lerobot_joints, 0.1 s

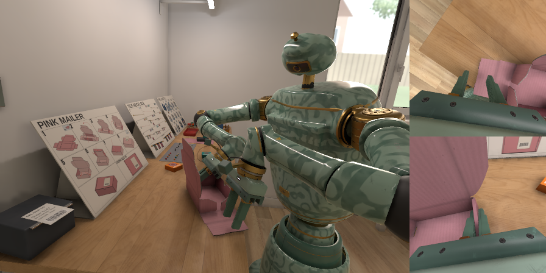R joints 91 29 -106 132 56 -118 146, 496 -83 22, 79 3 -62, 3 -100 -1, 6. L joints 89 50 -80 132 102 -113 118, 463 187 48, 29 1 -96, 3 -100 0, 40. Torso joints 203. Base. Camera 684 625 377, -29 -93 -24, -96 29 5
{"right_j1.pos": 91.0, "right_j2.pos": 28.9, "right_j3.pos": -106.2, "right_j4.pos": 131.6, "right_j5.pos": 55.6, "right_j6.pos": -118.1, "right_j7.pos": 146.1, "right_grip.pos": 5, "left_j1.pos": 89.0, "left_j2.pos": 50.4, "left_j3.pos": -79.6, "left_j4.pos": 131.6, "left_j5.pos": 101.8, "left_j6.pos": -112.9, "left_j7.pos": 117.8, "left_grip.pos": 37, "t1.pos": 203.4, "forward.pos": 0.0, "left.pos": 0.0, "turn_left.pos": 0.0}

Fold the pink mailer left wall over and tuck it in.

{"right_j1.pos": 90.4, "right_j2.pos": 28.8, "right_j3.pos": -107.2, "right_j4.pos": 131.0, "right_j5.pos": 53.3, "right_j6.pos": -117.9, "right_j7.pos": 146.3, "right_grip.pos": 0, "left_j1.pos": 87.6, "left_j2.pos": 53.4, "left_j3.pos": -79.1, "left_j4.pos": 126.3, "left_j5.pos": 106.2, "left_j6.pos": -111.3, "left_j7.pos": 109.8, "left_grip.pos": 37, "t1.pos": 203.0, "forward.pos": 0.0, "left.pos": 0.0, "turn_left.pos": 0.0}
